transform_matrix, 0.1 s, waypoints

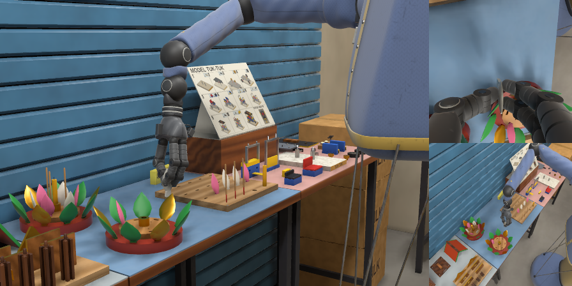R 659 -157 103, 3 28 -96, -76 63 16, 1, tips 0 -13 176, 15 11 178, -15 11 178. Base. Camera 274 1370 503, 16 -97 -19, -99 -16 -1
matrix: -0.654 -0.756 0.025 0.659 -0.722 0.634 0.277 -0.157 -0.225 0.163 -0.961 0.103; gripper: 0.001; thumb: 0.000 -0.013 0.176; index: 0.015 0.011 0.178; middle: -0.015 0.011 0.178
base: 0.000 0.000 0.000

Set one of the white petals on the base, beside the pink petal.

matrix: -0.718 -0.687 0.113 0.691 -0.638 0.714 0.290 -0.077 -0.280 0.136 -0.950 0.103; thumb: 0.000 0.001 0.170; index: 0.015 -0.001 0.174; middle: -0.015 0.001 0.174
